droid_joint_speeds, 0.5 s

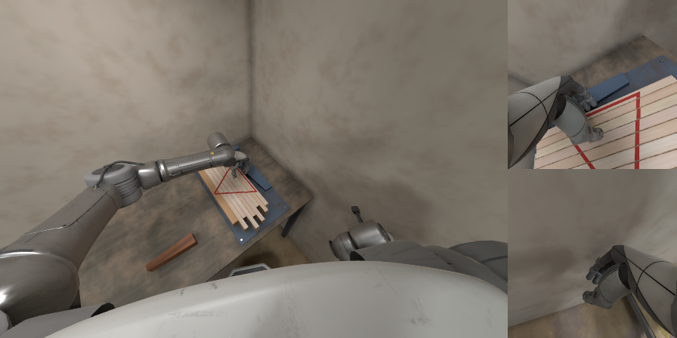R joints -38 16 -8 133 -26 -100 107, 196 -458 126, 10 -3 -99, -23 -97 1, 23, tips 15 31 134, 25 70 135, 7 70 135, -11 71 131. L joints 55 23 -77 82 60 -52 15, 605 -31 99, -21 14 -97, -52 82 23, 47, tips 14 -20 134, 25 -83 136, 6 -83 136, -11 -83 132. Torso joints 923. Base. Head -10 54. Camera 126 -15 804, 57 -10 -81, -18 -98 0

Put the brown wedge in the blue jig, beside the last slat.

[0.01, 0.00, 0.00, -0.01, 0.01, 0.00, 0.00, 0.78, 0.000, 0.000, 0.000, 0.000, 0.000, 0.000, 0.000, 0.000, 0.000, 0.000, 0.000, 0.000, -0.73, 0.50, 0.22, 0.95, -1.19, -0.28, 1.25, 0.54, 0.000, 0.000, 0.000, 0.000, 0.000, 0.000, 0.000, 0.000, 0.000, 0.000, 0.000, 0.000, 0.000, 0.000, 0.000, 0.000, 0.00, 0.00]
